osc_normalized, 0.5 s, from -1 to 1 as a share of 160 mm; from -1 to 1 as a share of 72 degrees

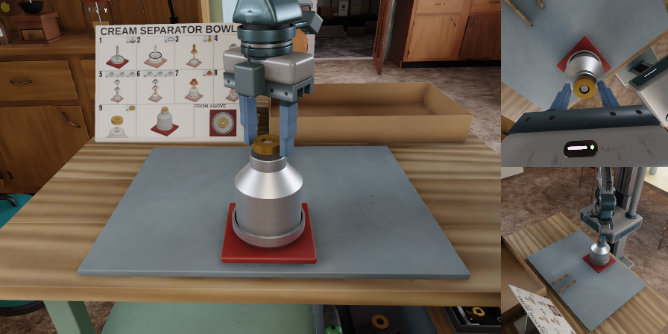R 380 311 178, 0 -1 -100, -61 -80 1, 52. Base. Camera -69 308 393, 87 5 -50, 5 -100 -3

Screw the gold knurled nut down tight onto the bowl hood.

[-0.001, 0.003, -0.001, 0.000, 0.006, 0.815, 0.05, 0.000, 0.000, 0.000]
